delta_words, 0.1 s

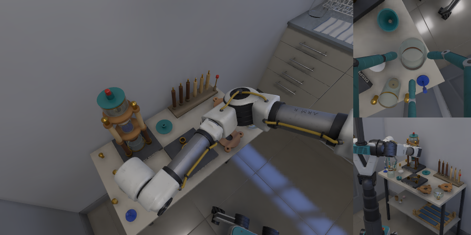R -119 711 109, 0 100 0, -41 0 -91, 69, tips 0 -41 200, 35 20 199, -35 21 199. Base. Camera 835, -3 83 56, 100 4 0

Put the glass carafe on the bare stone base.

R right 1 down 7 near 1 open 1t500500500i500500500m500500500 B500500500
